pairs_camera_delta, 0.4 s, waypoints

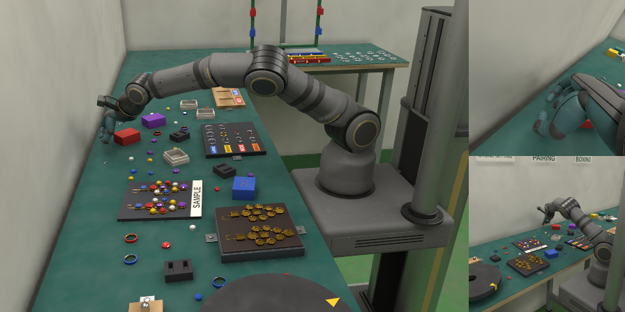R -354 -39 1141, -44 88 19, -40 -38 83, 9, tips 14 24 90, 15 55 91, 5 37 62. Base. Camera 504, 0 -90 -45

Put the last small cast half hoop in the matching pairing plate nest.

position x=+37 y=+47 z=-53 rotation rx=+1.5 ry=+26.9 rz=+14.3 grip=-1 thumb thumb_x=+0 thumb_y=+0 thumb_z=+0 index index_x=-1 index_y=+0 index_z=+1 middle middle_x=-1 middle_y=+0 middle_z=+0 | base forward=+0 left=+0 turn_left=+0.0
